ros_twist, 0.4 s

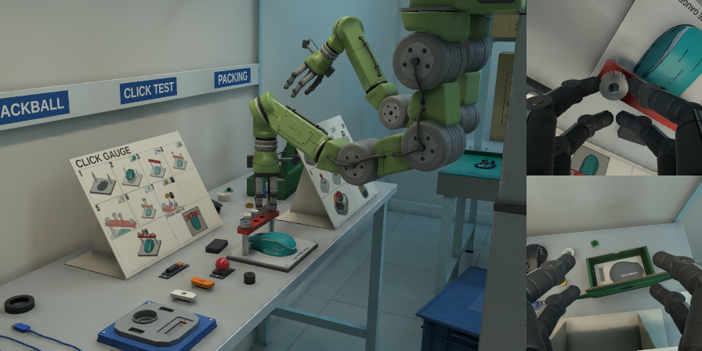R 603 -352 365, 67 -6 -74, -9 -100 0, 74, tips 18 -45 146, 18 45 147, -18 45 147, -18 -45 147. L 501 85 103, 0 0 -100, -51 86 0, 22, tips 19 18 146, 18 -20 146, -18 -8 143, -18 10 143. Base. Camera -142 1380 562, 43 -86 -25, -89 -45 1

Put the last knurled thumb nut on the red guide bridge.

right_twist: {linear: {x: 0.000, y: -0.001, z: 0.000}, angular: {x: 0.00, y: 0.00, z: 0.00}}
right_gripper: {position: 0.075}
right_thumb: {thumb_x: 0.000, thumb_y: 0.000, thumb_z: 0.000}
right_index: {index_x: 0.000, index_y: 0.000, index_z: 0.000}
right_middle: {middle_x: 0.000, middle_y: 0.000, middle_z: 0.000}
right_ring: {ring_x: 0.000, ring_y: 0.000, ring_z: 0.000}
left_twist: {linear: {x: 0.002, y: -0.035, z: -0.002}, angular: {x: 0.00, y: -0.02, z: -2.09}}
left_gripper: {position: 0.008}
left_thumb: {thumb_x: 0.000, thumb_y: 0.000, thumb_z: 0.000}
left_index: {index_x: 0.000, index_y: 0.000, index_z: 0.000}
left_middle: {middle_x: 0.000, middle_y: 0.000, middle_z: 0.000}
left_ring: {ring_x: 0.000, ring_y: 0.000, ring_z: 0.000}
cmd_vel: {linear: {x: 0.000, y: 0.000}, angular: {z: 0.000}}
